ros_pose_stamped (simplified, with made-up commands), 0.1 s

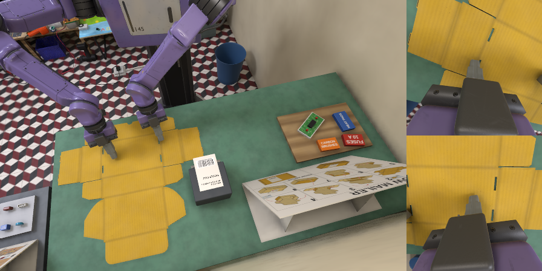R 533 -187 20, 41 14 -90, 34 -94 0, 0. L 472 -15 20, 40 14 -91, 34 -94 0, 0. Camera 873 140 779, -46 1 -89, 6 100 -2
right_pose: {position: {x: 0.5327, y: -0.1871, z: 0.0198}, orientation: {x: -0.961, y: -0.167, z: -0.219, w: 0.036}}
right_gripper: {position: 0.0000}
left_pose: {position: {x: 0.4718, y: -0.0154, z: 0.0197}, orientation: {x: -0.962, y: -0.168, z: -0.214, w: 0.038}}
left_gripper: {position: 0.0000}

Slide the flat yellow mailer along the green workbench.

right_pose: {position: {x: 0.5340, y: -0.1879, z: 0.0246}, orientation: {x: -0.962, y: -0.163, z: -0.216, w: 0.037}}
left_pose: {position: {x: 0.4720, y: -0.0150, z: 0.0246}, orientation: {x: -0.963, y: -0.161, z: -0.212, w: 0.037}}
